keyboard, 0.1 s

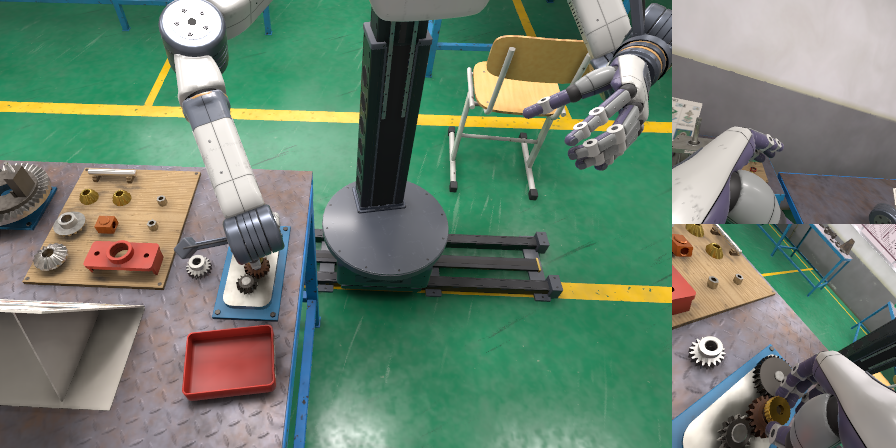R -151 711 494, 1 100 1, -23 0 97, 24, tips 15 27 124, 21 67 125, 4 65 124, -12 62 122, -28 63 109. L 267 363 446, -87 44 -23, -6 36 93, 96, tips 15 12 123, 21 -106 124, 4 -106 125, -13 -107 122, -28 -104 102. Base. Camera 1547, 0 78 63, 100 0 0

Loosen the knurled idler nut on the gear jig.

R> x14 thumb 0 -13 4 index 0 8 2 middle 0 3 1
